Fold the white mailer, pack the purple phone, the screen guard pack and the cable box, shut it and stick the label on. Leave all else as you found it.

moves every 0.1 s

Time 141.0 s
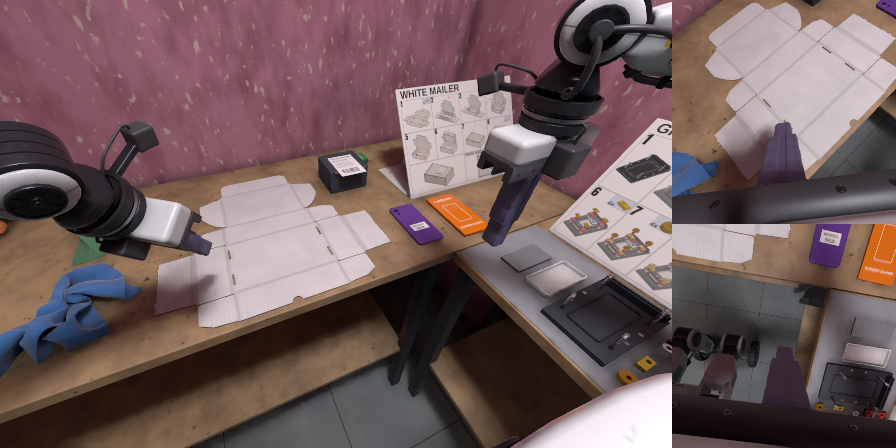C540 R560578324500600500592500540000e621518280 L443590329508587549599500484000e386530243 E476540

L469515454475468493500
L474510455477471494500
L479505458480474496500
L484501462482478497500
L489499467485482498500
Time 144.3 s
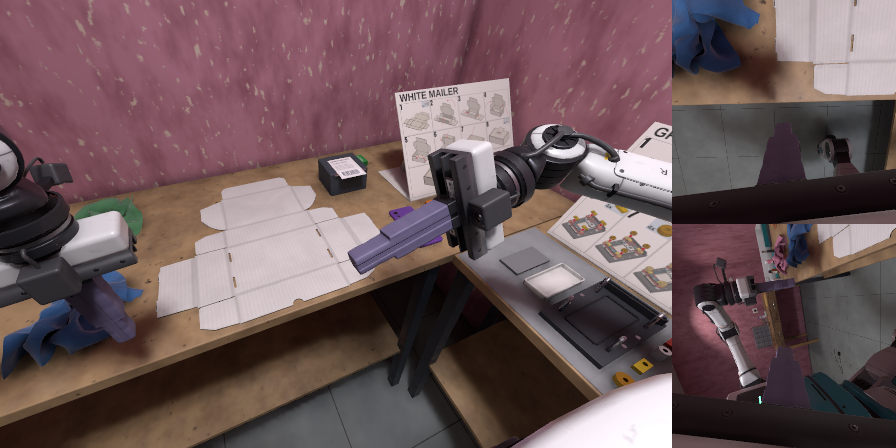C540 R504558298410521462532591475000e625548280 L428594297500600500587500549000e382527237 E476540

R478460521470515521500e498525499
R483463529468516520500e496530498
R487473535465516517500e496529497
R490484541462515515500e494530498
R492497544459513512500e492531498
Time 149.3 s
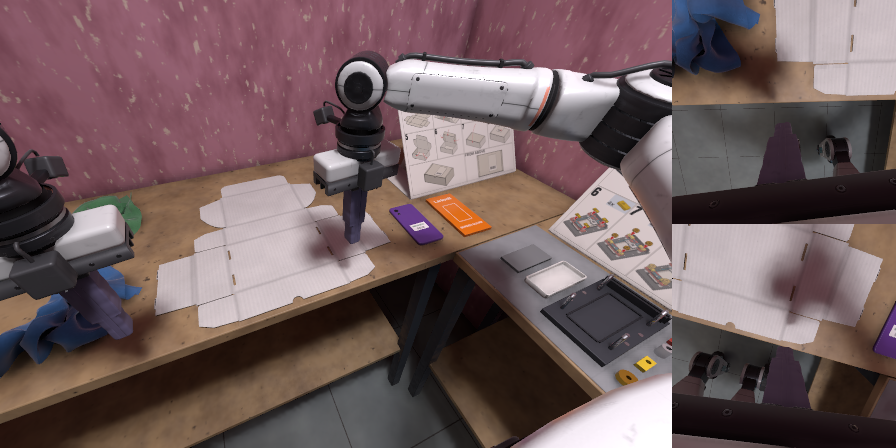C540 R508594342498600499587502550000e580530318 L428593297500600500587500549000e383526237 E476540

R502498501
R501499501500500499500
R500500500
hold
hold
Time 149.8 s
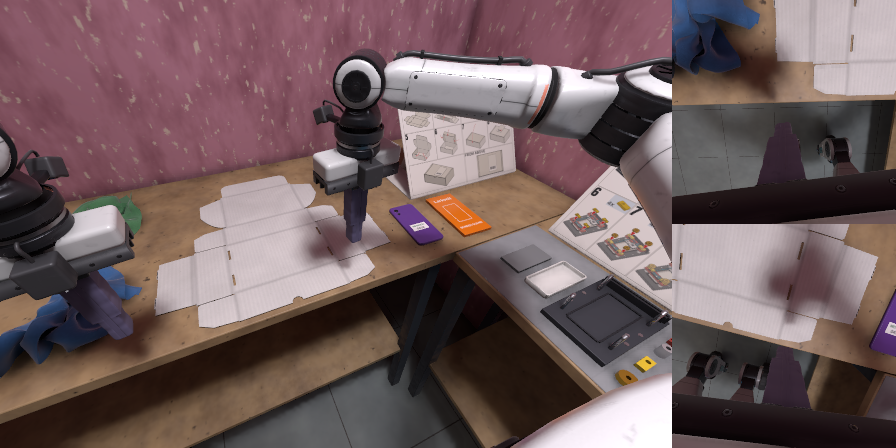C540 R509593342500600500587500549000e580529318 L428593297500600500587500549000e383526237 E476540

B501500500
B508500497
B521500491
B536500486
B548499481
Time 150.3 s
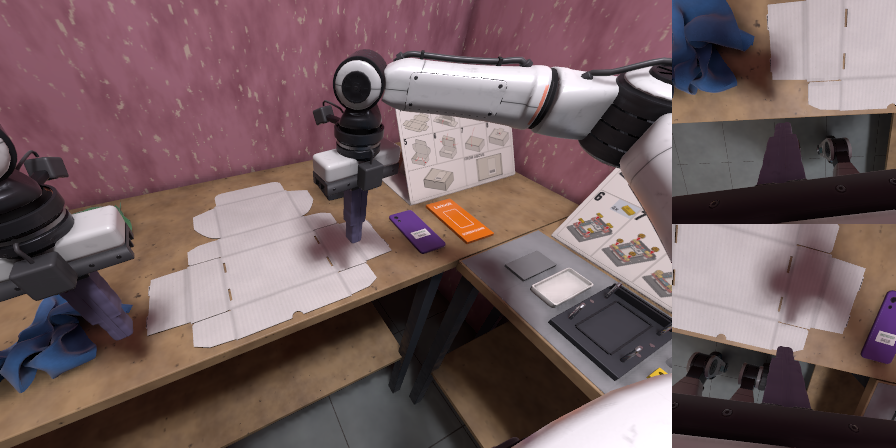C540 R509593342500600500587500549000e580529316 L428593297500600500587500549000e383526234 E476540

B555499478
R501500501 B558499477
B557499477
R500500500 B552499479
B542499483
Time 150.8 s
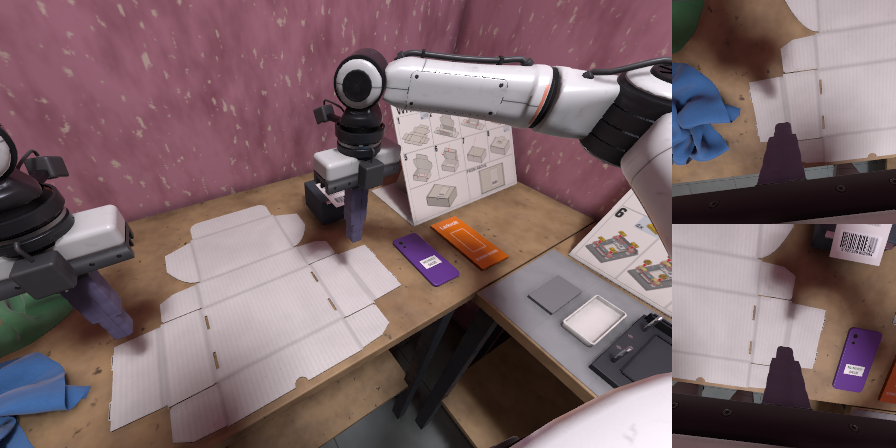C540 R509593342500600500587500549000e580529315 L428593297500600500587500549000e383526234 E476540

B529499488
B515500494
hold
hold
hold
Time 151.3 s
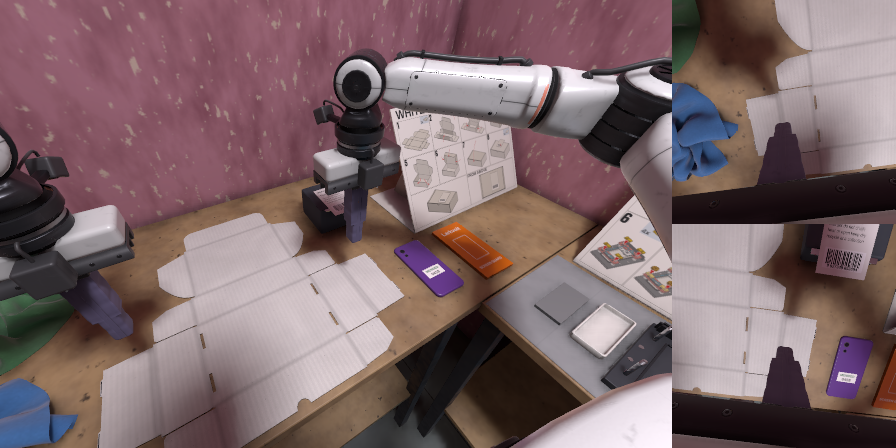C540 R509593342500600500587500549000e580529318 L428593297500600500587500549000e382526238 E476540

hold
hold
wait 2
E510500
E533501
E559501
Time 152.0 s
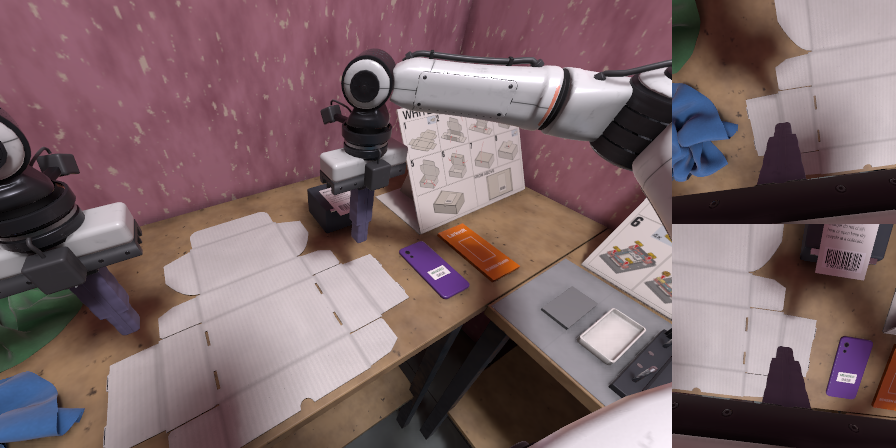C540 R514593342500600500589500545000e584529314 L431593300500600500589500545000e383526242 E478540

E571502
E559501
hold
hold
hold
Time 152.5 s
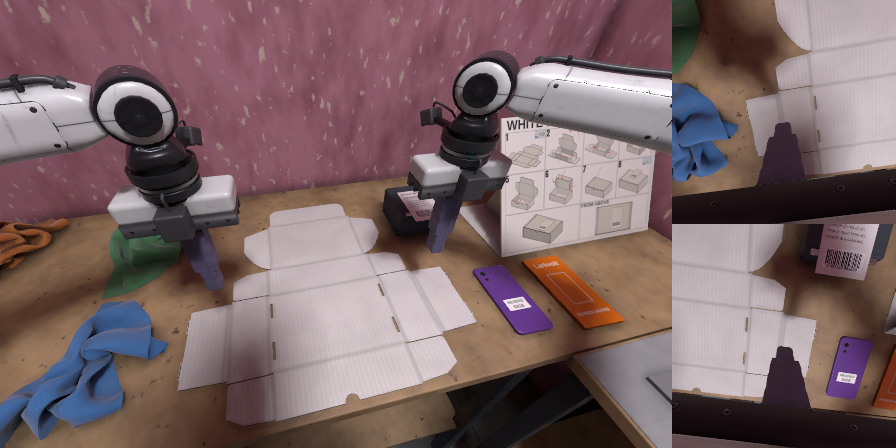C540 R544593334500600500598500520000e604529289 L453593315500600500598500520000e392526272 E493540

hold
hold
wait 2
R482510493500500502500 L493517512
R465520486499500505500 L487533524
R458525484498499506500 L484541528
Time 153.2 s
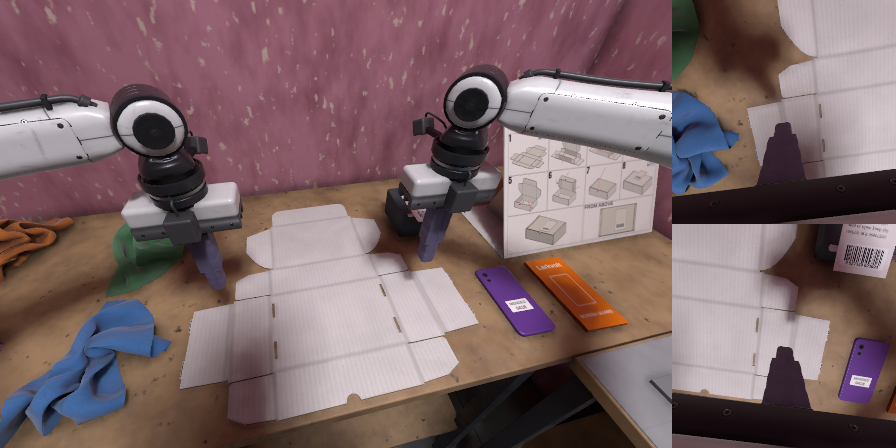C540 R538597331497600499598503519000e603531290 L451600321500600500598500519000e393530274 E494540

R458523484499499506500 L485540527500499500500
R459523484499500506500e485510510 L487540525
R459523484499500506500e483509510 L489539521
R459523484499500506500e482512510 L495531513
R460523484499500506500e483515509 L500520505
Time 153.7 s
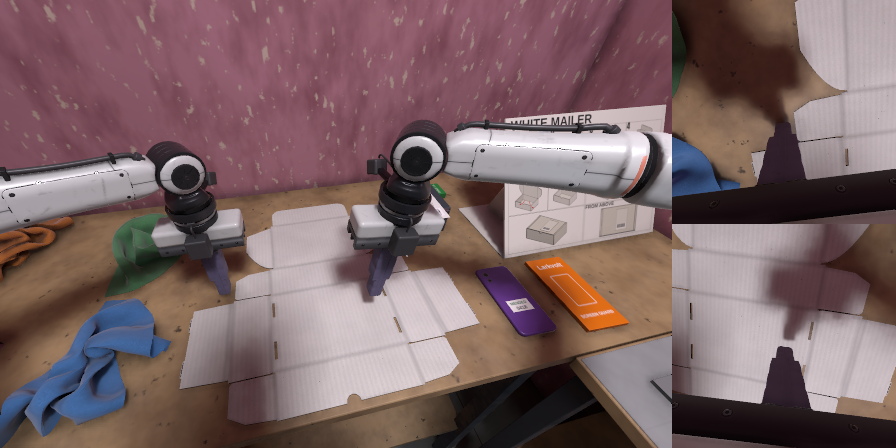C541 R515610322487599497597514520000e594537296 L446621332500600499598500520000e396540278 E494540

R468526487499500505500e483515508 L502508501
R478528491
R489522496500500502500
R497513499
hold
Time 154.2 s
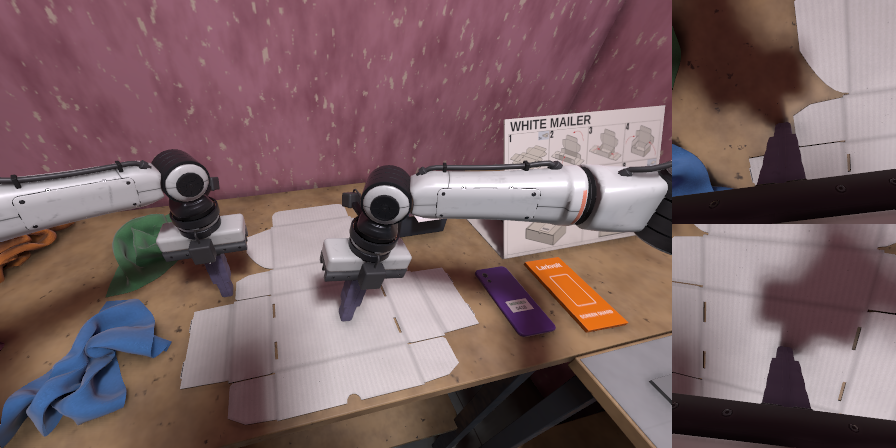C540 R505621318481598497596519520000e588544299 L446622333500600500598500520000e396541279 E494540

R501505501 L501503500
hold
hold
R501506501 L505502501
L509499502
R501507501 L510493502
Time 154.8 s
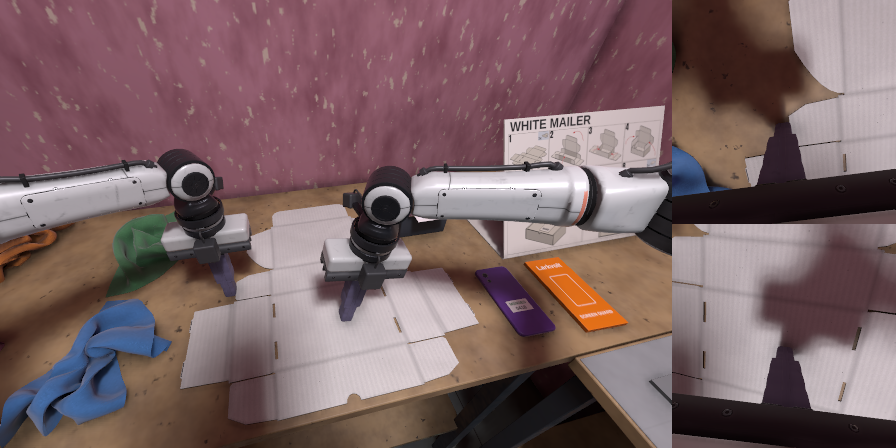C540 R505621318481598497596519520000e588544298 L447622333499600500598501520000e397541279 E494540

L505486502
L507482502e502490501
L509482502e503488501
L512482503
L514483503
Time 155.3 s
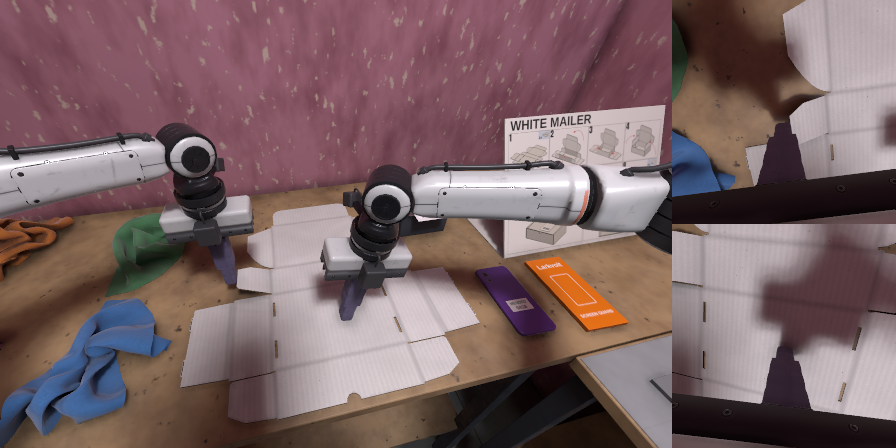C540 R505621319481598497596519519000e588544299 L450612334499600500598501520000e399536280 E494540

L519484504501500498500
L523487505501500497500
L530491506501500494500
L534497507502500491500
L535502508503500488500
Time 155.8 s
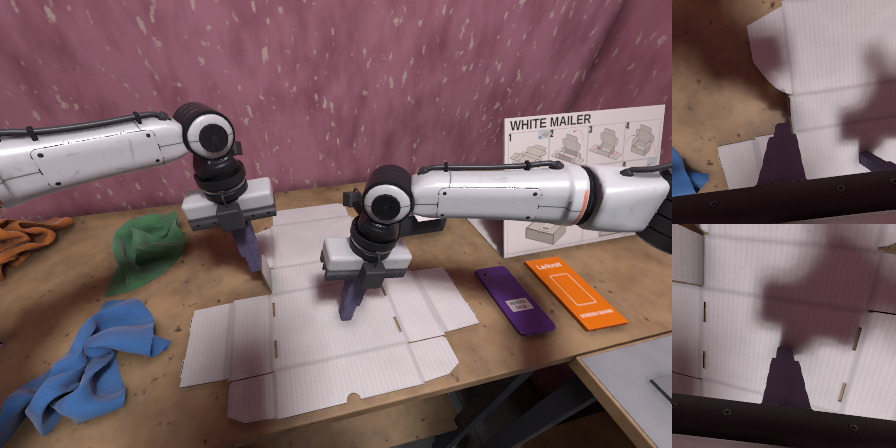C540 R505621318481598497596519519000e588544298 L462607336507600502598493521000e404535283 E494540

L535509509503500487500e504510503
L532517508502500487500
L527522507502500487500
L525523506503500488500
L519518505502500492500
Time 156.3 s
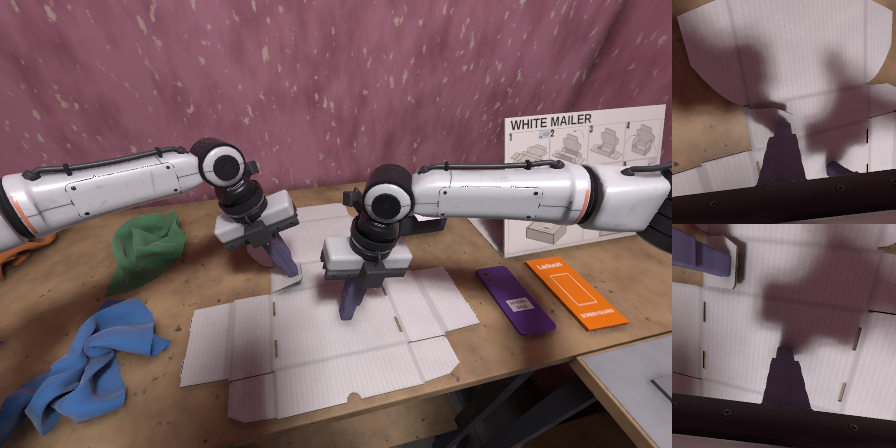C540 R505621318481598497596519519000e588544298 L479615340529595506593470520000e405544284 E494540

L496497500500500502500
L470476494498500512500
L456469491497500516500
L454474489496500517500e495473496
L460483481496500514500e491477493
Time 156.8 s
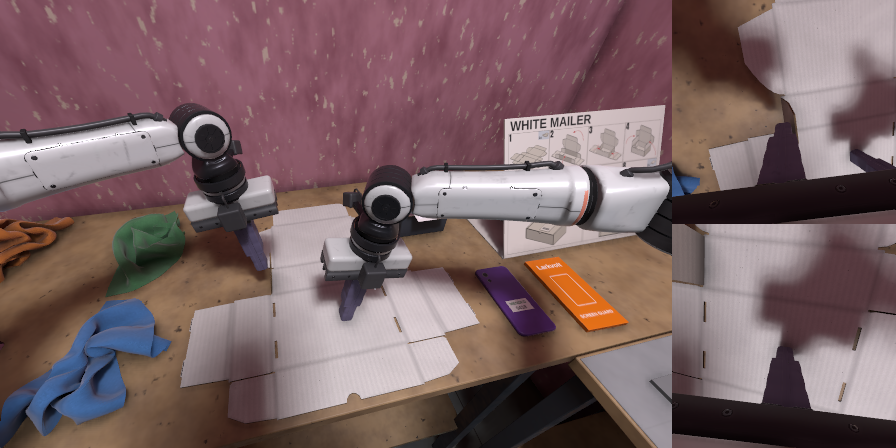C540 R505621318481598497596519519000e588544298 L463605336509600503597490520000e403536282 E494540

L469493471497500510500
L482504460498500506500
L493511452
L498514448
L499514448498500501500e483501486
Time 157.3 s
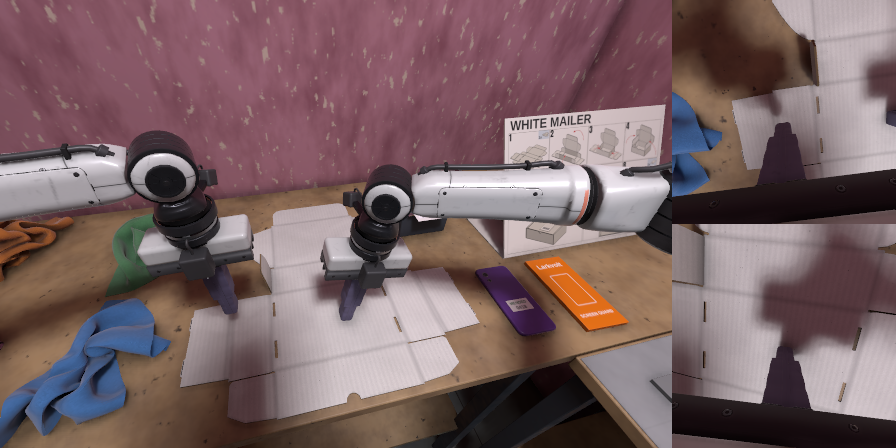C540 R505621319481598497596519519000e588544298 L456609311502600502598498521000e391534274 E494540

L499514448498500501500e486499487
L499514448499500501500
L499515447
L500516451
L502520467
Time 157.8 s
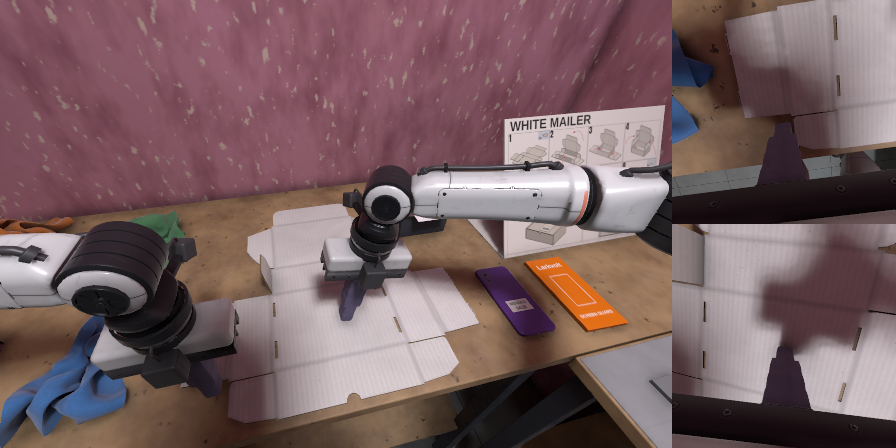C540 R505621319481598497596519519000e588544299 L456617284501600501598499521000e383536267 E494540

L503523485498500501500
L503515496
L501505500
hold
hold
L505500503
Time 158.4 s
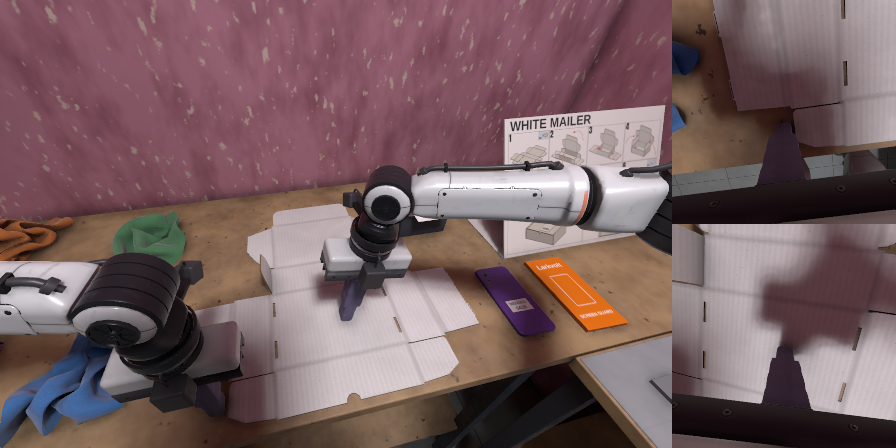C540 R505621319481598497596519520000e588544298 L457622282500600500598500521000e384539269 E494540

L509499504500501500500
L507494503
L505487502
L506483503
L508482503
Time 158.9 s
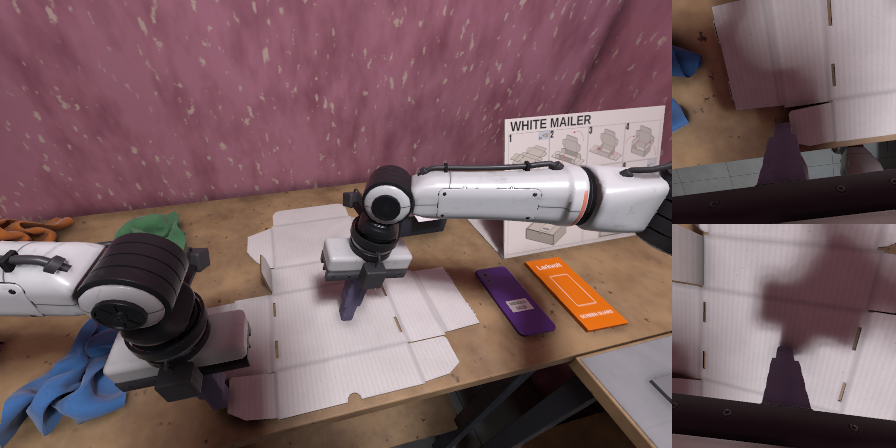C540 R505621319481598497596519520000e588544299 L459616283499600499598501520000e387537271 E494540

L511483504e505487504
L514483504
L518485505501500498500
L522487506501500497500
L529492508502500493500
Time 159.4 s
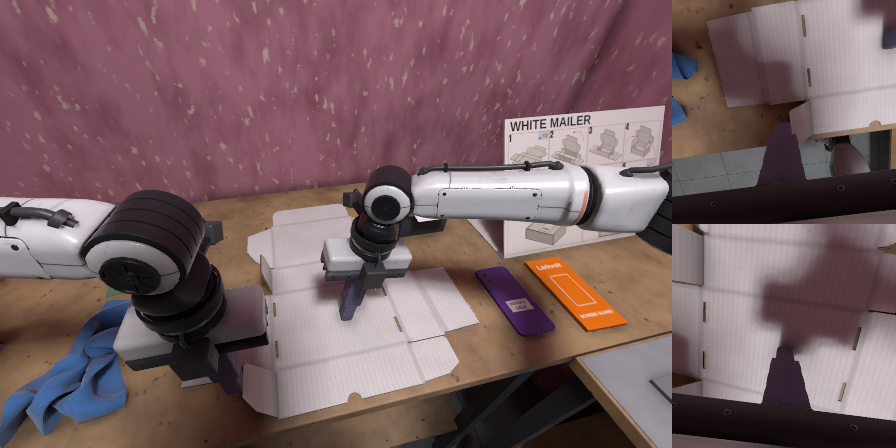C540 R505621319482598497596519520000e588544299 L467607285501600500598499520000e392531275 E494540

L534498509502500490500
L537507509503500488500
L536511509503500487500
L532516508503500486500
L528521507503500487500
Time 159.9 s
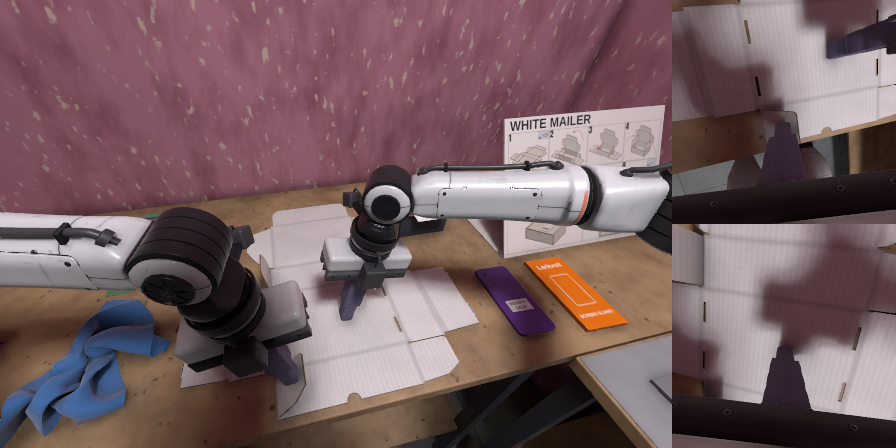C540 R505621319481598497596519520000e588544298 L485612288523597505595476520000e396537278 E494540

L525523506503500488500e499519501
L520518504502500491500e499514500
L496497499499501501500
L470477494497500512500
L456469492497500517500
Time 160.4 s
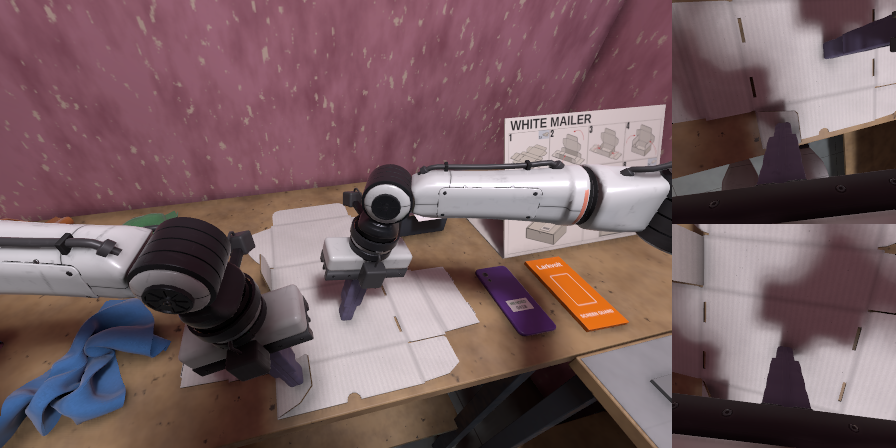C540 R505621319481598497596519520000e588544298 L483611288521598505596478520000e395538278 E494540

L453473492496500517500
L451483497496500514500
L450494504497500511500
L451506513498500507500e475500478
L453513521e474505475
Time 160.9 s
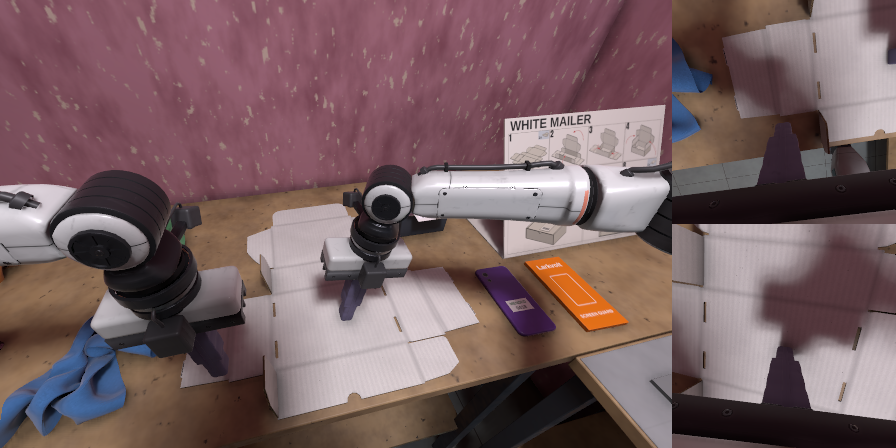C540 R505621319481598497596519520000e588544298 L457607290502600501598498520000e386532269 E494540

L454517524
L454518524500500502500
L455518525
L458519524500500502500
L473522516
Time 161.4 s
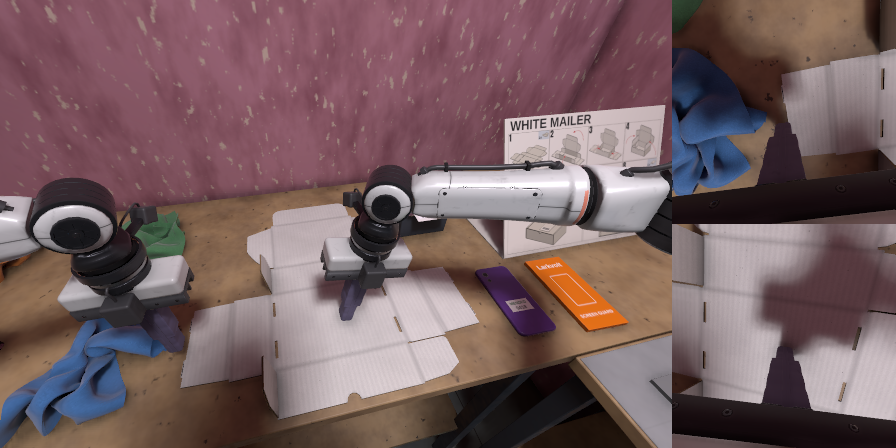C540 R505621319481598497596519520000e588544298 L436615302501600500598499520000e376538258 E494540

L490524508
L499516503
hold
hold
hold
hold
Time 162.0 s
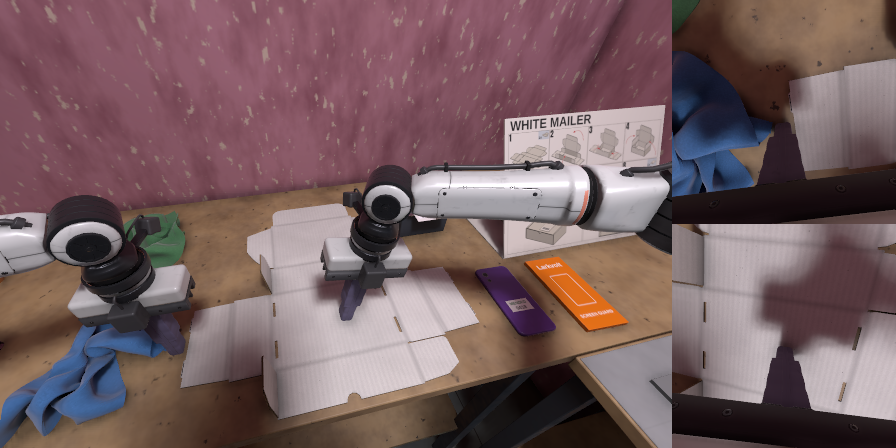C540 R505621319481598497596519520000e588544298 L433622304500600500598500520000e376540258 E494540

L503500501
L505500502
L506501502e503497505
L505500501e503496504
L505493501
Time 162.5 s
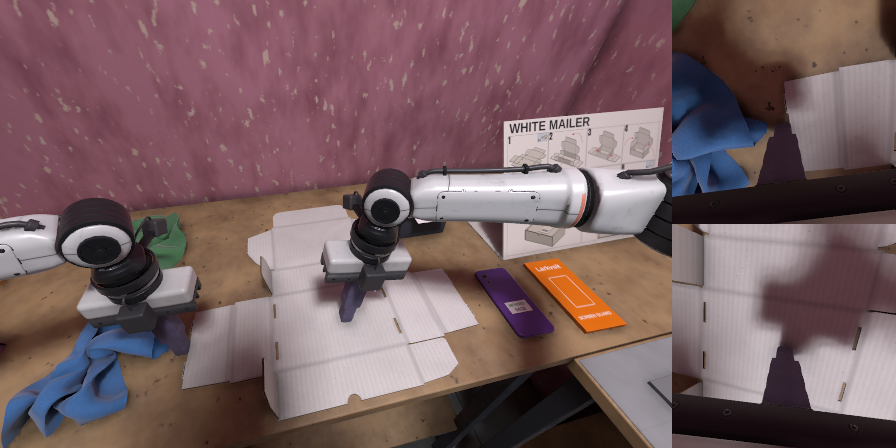C540 R505622319481598497596519520000e588544299 L435623305499600500598501520000e377540260 E494540

L506486501
L507482502500500499500
L510481502
L513481503
L516482503
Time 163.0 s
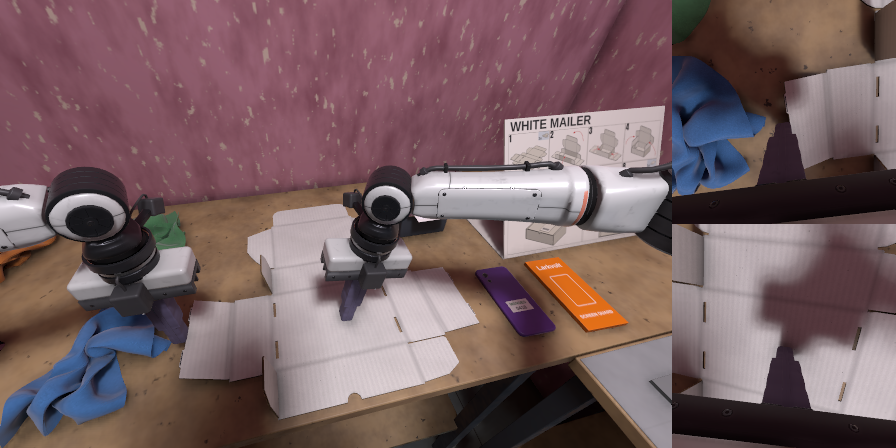C540 R505621319482598497596519520000e588544299 L437613305499600500598501521000e378536261 E494540

L520485504
L523488505
L529493506500500497500
L532500507501500496500e515498516
L530512507502501490500e505506506
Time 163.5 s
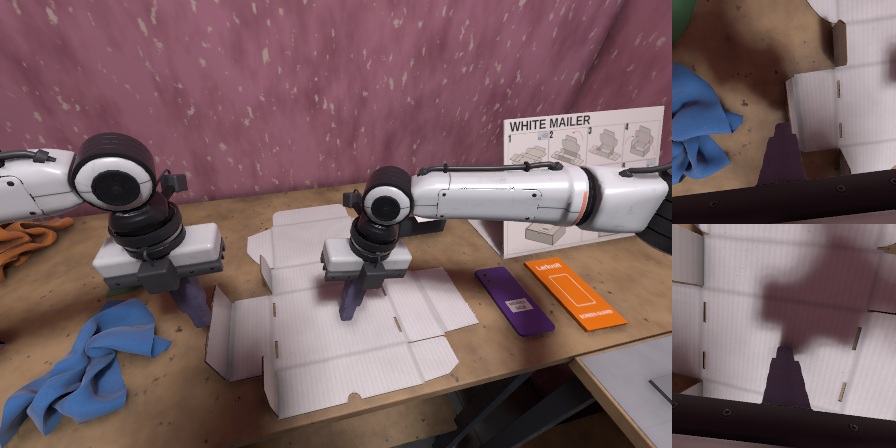C540 R505621319481598497596519520000e588544299 L449606308501600501598499521000e385533268 E494540

L522520505503501485500
L502519501503500483500
L486518498503500484500
L486522498503500486500
L494523499503500489500
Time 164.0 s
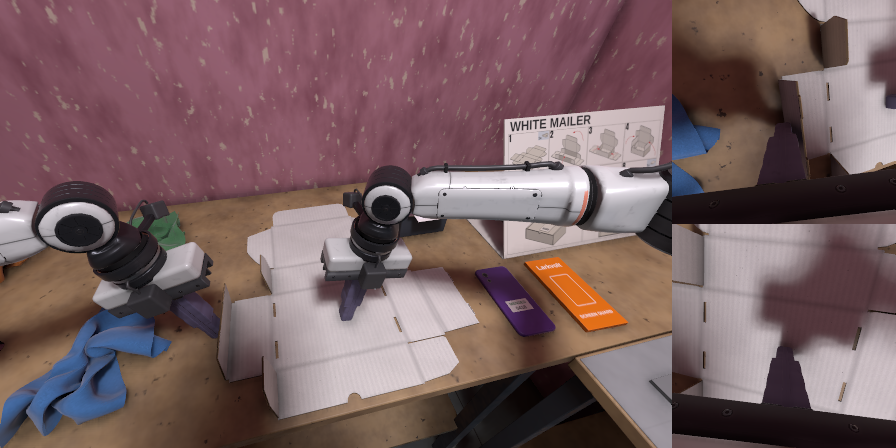C540 R505621319481598497596519520000e588544299 L451616308528596506594471519000e375543256 E494540

L499510500502500494500
L501495501
L505486501
L507484502
L509483503
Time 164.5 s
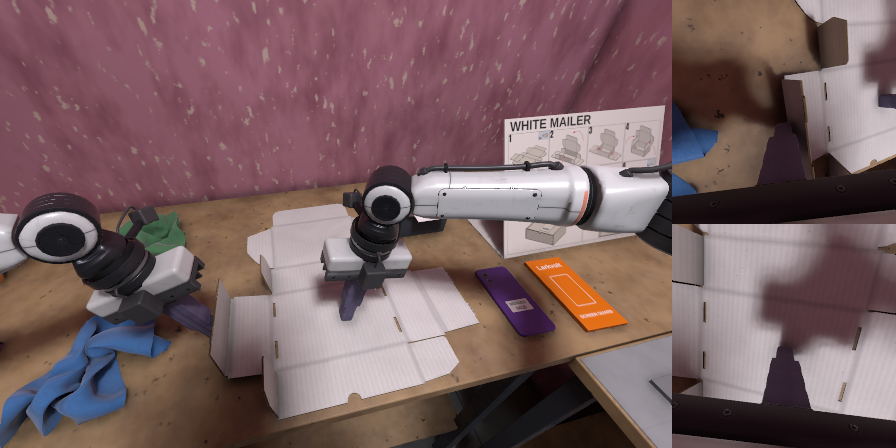C540 R505621319481598497596519520000e588544298 L451615308533594507592466519000e373543253 E494540

L512481503
L515481504
L517483504
L520485505e511489515
L522488505
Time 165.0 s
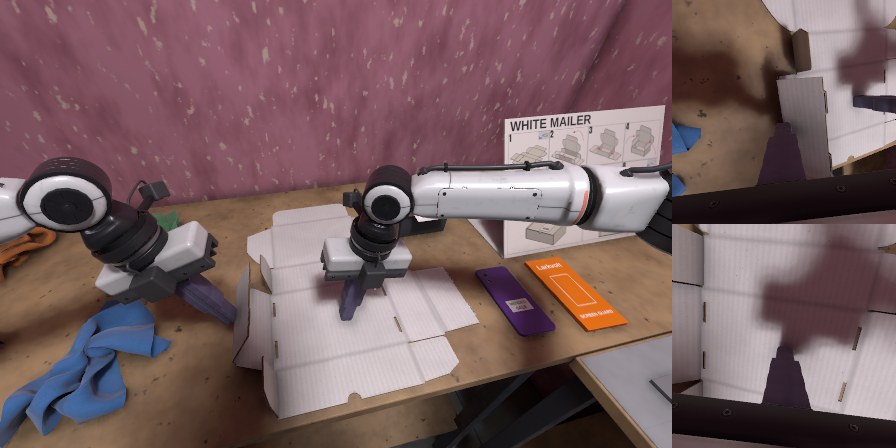C540 R505621319481598497596519520000e588544299 L459605309533594507592466519000e377538259 E494540

L524491506
L524494506
L524497506
L522496505
L508480502499500501500
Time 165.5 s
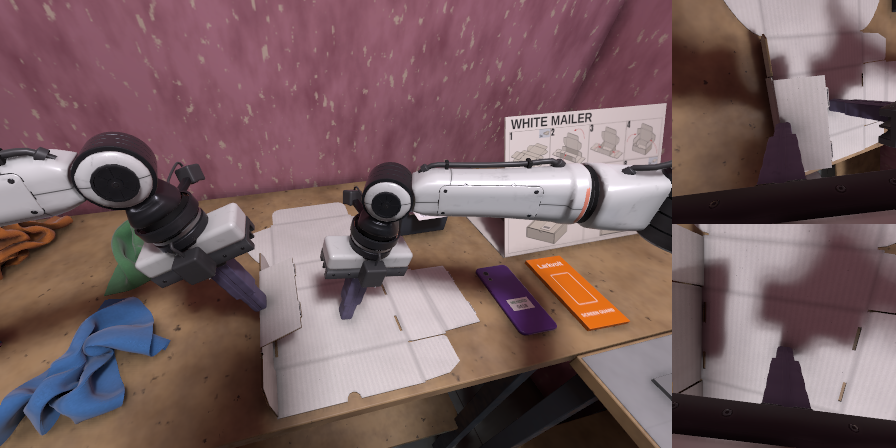C540 R505620319481598497596519520000e588543298 L470601312533594507592466519000e385536269 E494540

L495463500499500502500
L502464501499500504500
R501504501 L519476505499500505500
R507490508e503491499 L535493508498500505500e536484528
R515477518500500499500 L541509510499500505500
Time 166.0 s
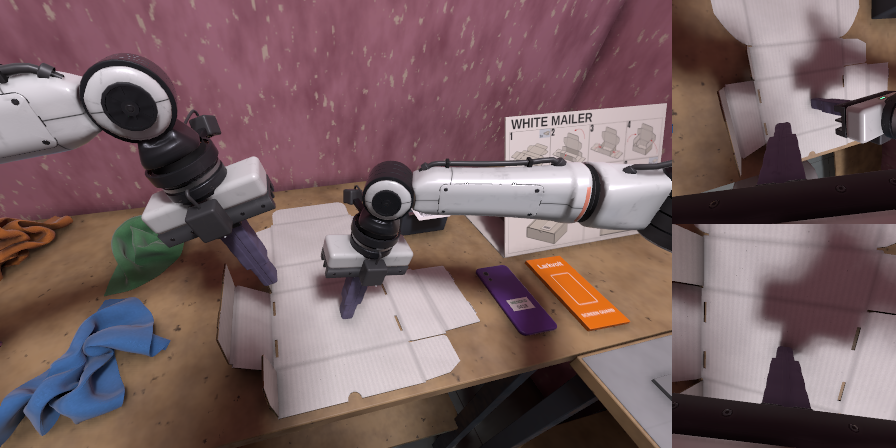C540 R505620319481598496596519520000e589542298 L476587313527596506594472520000e394527275 E494540

R526479526501500497500 L537524508499500505500
R535493531501500495500 L529536506499500503500
R539501534501500495500 L520544505500500502500
R540503535501500494500 L514549503e515521510
R540503535502500494500 L510549502501500501500e514519508
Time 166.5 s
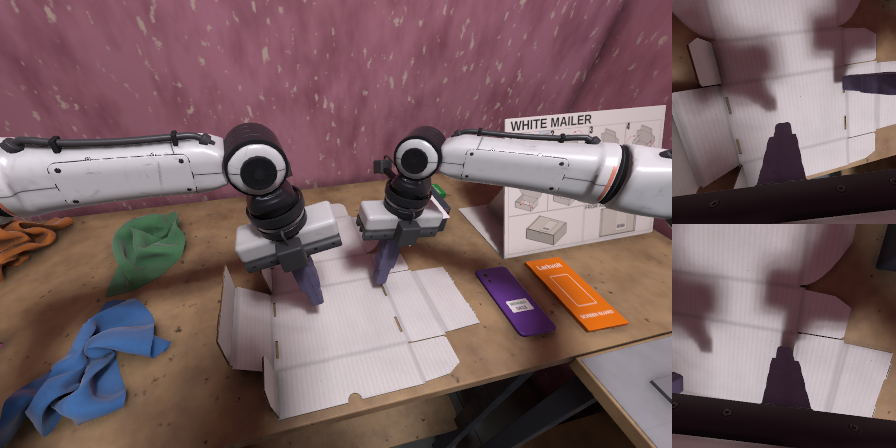C540 R524615336489599498597511520000e593540296 L493607316520598504596480520000e411534286 E494540

R540504535502500494500 L507546502
R541505534502500493500e497498502 L504532501500500500500
R537507532501500494500e495498502 L501517500
R522512521501500496500 L499507500
R507518509
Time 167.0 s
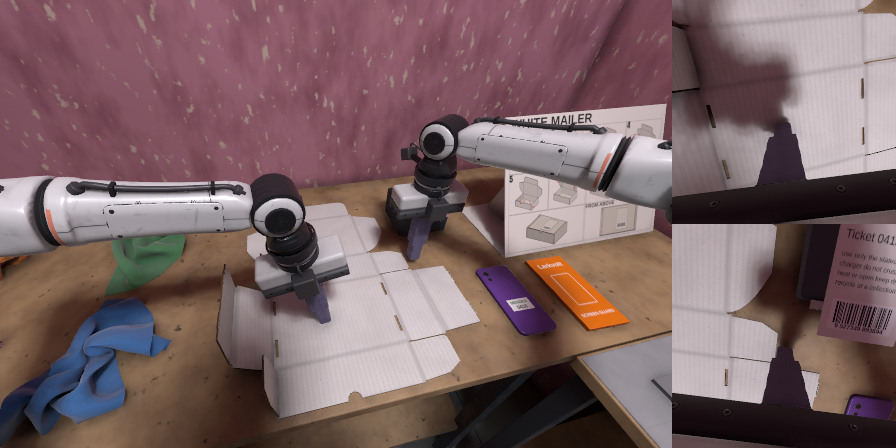C540 R543618352499600499598501520000e592540297 L495620317519598504596480520000e414540287 E494540

R500514503
hold
hold
R500501500
hold
hold
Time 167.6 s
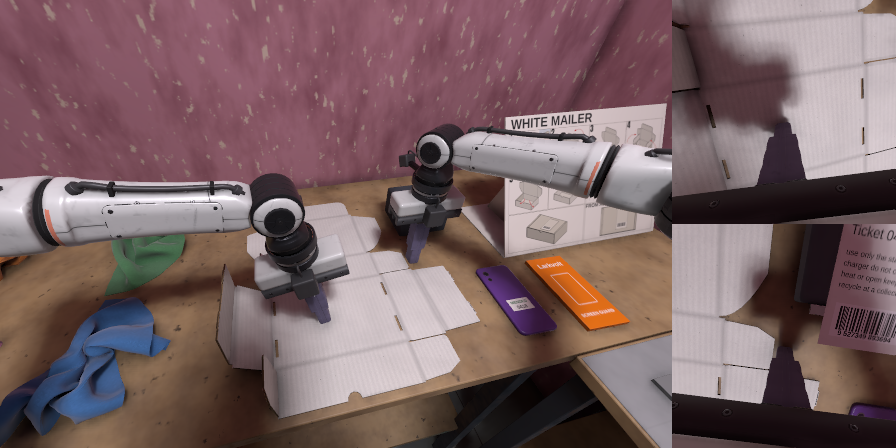C540 R543621353500600500598500520000e592541297 L495620317519598504596480520000e414540287 E494540

R496501500 L500505500
R492500500
R492494500
R495487501
R493483500
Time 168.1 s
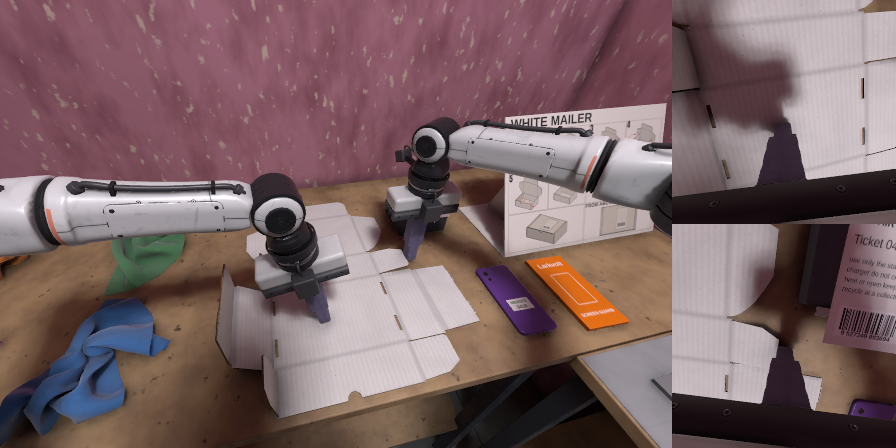C540 R541617353500600500598500520000e590540298 L495620317519598504596481520000e414540287 E494540

R492483499 L500505500500500500500
R489482498
R486483497
R481484496
R477487495500499503500
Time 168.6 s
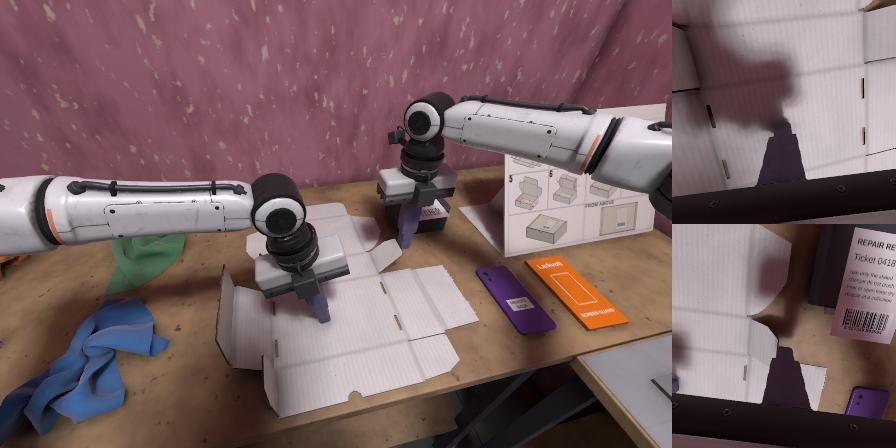C540 R536608352500600500598499520000e588536298 L495620317518598504596481520000e414540288 E494540

R470492494499499506500
R466498493498500509500e493501503
R465503493497500512500e496504502
R465509493497500514500
R468517494497500513500
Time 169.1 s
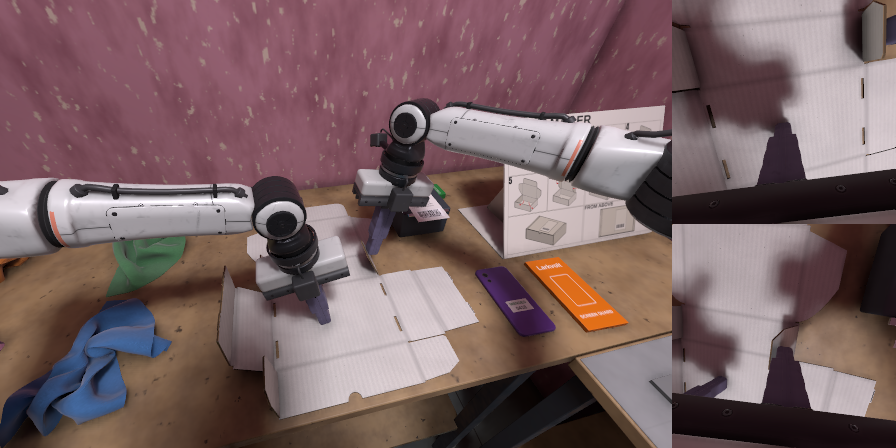C540 R519609349484599497597517520000e585539300 L495621317519598504596481520000e414541288 E494540

R472523495497500512500
R475523495498500512500
R481518496498500509500
R504497502500500498500
R530477507503500488500
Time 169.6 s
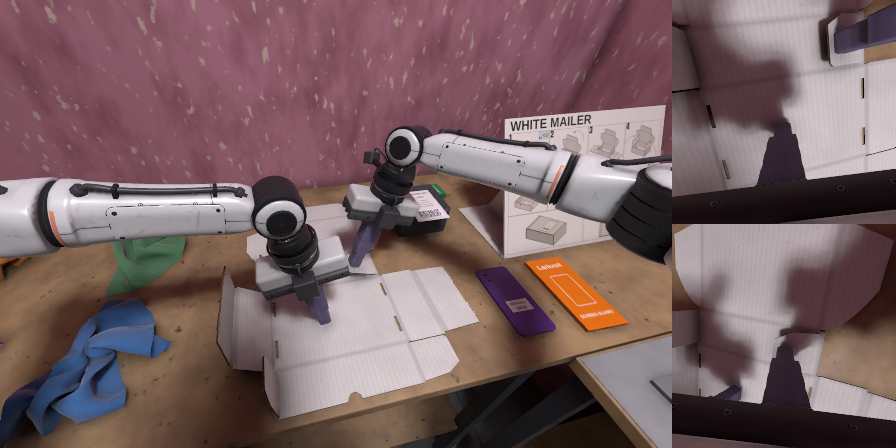C540 R512615347473596494594528520000e585546299 L495621317519598504596481520000e414540287 E494540

R544469510504500483500e504470499
R547473509503500483500e505472497
R543483500503500486500e514480493
R540493487502500490500
R533503471501500494500
